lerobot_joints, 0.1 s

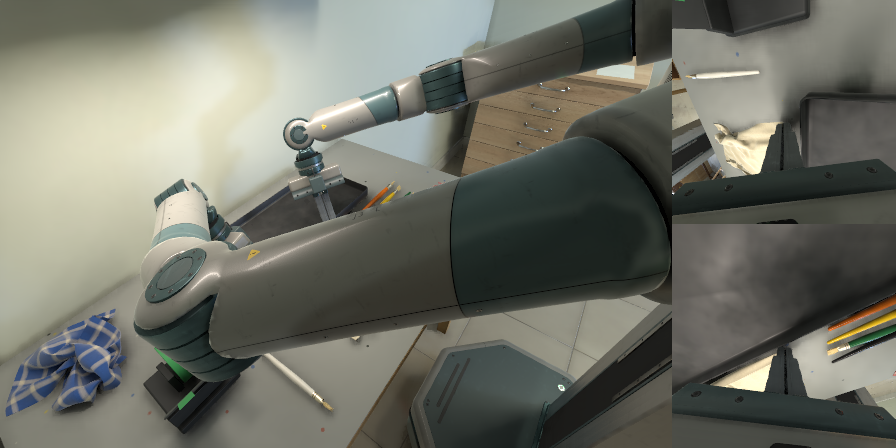R joints 65 -3 -82 46 -91 91 86, 589 77 802, -42 12 -90, -58 -79 17, 1. L joints 62 37 -78 65 94 -93 -60, 589 304 802, -42 -20 -88, 90 5 -44, 2. Torso joints 774. Base. Camera 194 531 1378, 48 -56 -67, -79 -61 -5
{"right_j1.pos": 64.8, "right_j2.pos": -2.9, "right_j3.pos": -81.7, "right_j4.pos": 46.1, "right_j5.pos": -91.3, "right_j6.pos": 90.7, "right_j7.pos": 85.9, "right_grip.pos": 1, "left_j1.pos": 62.3, "left_j2.pos": 37.3, "left_j3.pos": -78.4, "left_j4.pos": 64.6, "left_j5.pos": 93.9, "left_j6.pos": -93.1, "left_j7.pos": -59.6, "left_grip.pos": 1, "t1.pos": 774.5, "forward.pos": 0.0, "left.pos": 0.0, "turn_left.pos": 0.0}

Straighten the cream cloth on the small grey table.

{"right_j1.pos": 64.9, "right_j2.pos": -2.8, "right_j3.pos": -81.7, "right_j4.pos": 46.2, "right_j5.pos": -91.4, "right_j6.pos": 90.7, "right_j7.pos": 86.0, "right_grip.pos": 12, "left_j1.pos": 62.3, "left_j2.pos": 37.4, "left_j3.pos": -78.4, "left_j4.pos": 64.6, "left_j5.pos": 93.9, "left_j6.pos": -93.2, "left_j7.pos": -59.7, "left_grip.pos": 13, "t1.pos": 774.5, "forward.pos": 0.0, "left.pos": 0.0, "turn_left.pos": 0.0}
